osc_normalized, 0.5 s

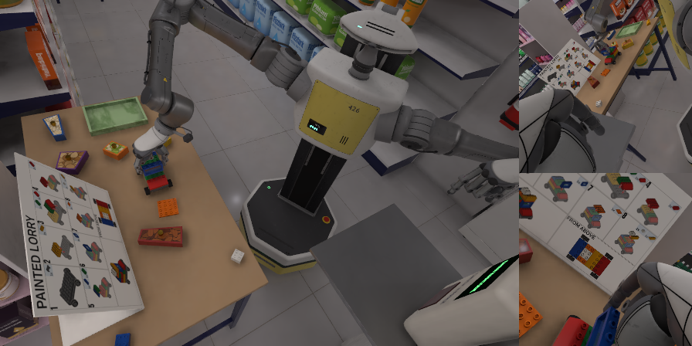R 527 -444 104, 0 0 -100, 88 -48 0, 38, tips 12 13 134, 17 86 135, 7 48 67, -11 47 60. L 270 396 379, 0 1 -100, -42 91 1, 55, tips 11 -2 134, 16 -100 136, 7 -47 80, -11 -44 71. Base. Camera 923 54 867, -60 -20 -77, -49 86 16

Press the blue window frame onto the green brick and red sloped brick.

[-0.001, -0.015, -0.019, -0.003, 0.008, 0.025, 0.55, 0.000, 0.003, -0.006, 0.000, 0.000, 0.000, 0.000, 0.000, 0.000, 0.000, 0.000, 0.000, 0.002, 0.004, -0.002, 0.000, 0.000, 0.000, -0.06, 0.000, 0.000, 0.000, 0.000, 0.000, 0.000, 0.000, 0.000, 0.000, 0.000, 0.000, 0.000, 0.000, 0.000, 0.000]
